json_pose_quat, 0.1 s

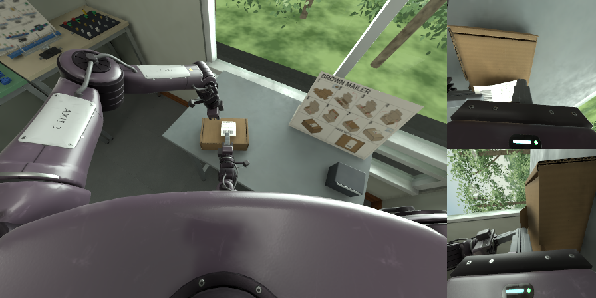R 508 -19 105, 100 -2 -5, -5 1 -100, 0. L 606 28 126, 16 -17 -97, 99 -1 17, 0. Base. Head 0 63. Camera 119 0 732, 45 0 -89, 0 -100 0
{"right": {"position": [0.508, -0.019, 0.105], "rotation": [0.483, -0.505, 0.519, -0.492], "gripper": 0.000}, "left": {"position": [0.606, 0.028, 0.126], "rotation": [0.120, 0.710, 0.694, -0.004], "gripper": 0.000}, "base": [0.000, 0.000, 0.000], "head": [0.000, 1.101]}

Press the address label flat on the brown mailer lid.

{"right": {"position": [0.508, -0.020, 0.095], "rotation": [0.482, -0.505, 0.519, -0.492]}, "left": {"position": [0.605, -0.006, 0.118], "rotation": [0.123, 0.707, 0.697, 0.000]}, "head": [0.002, 1.099]}
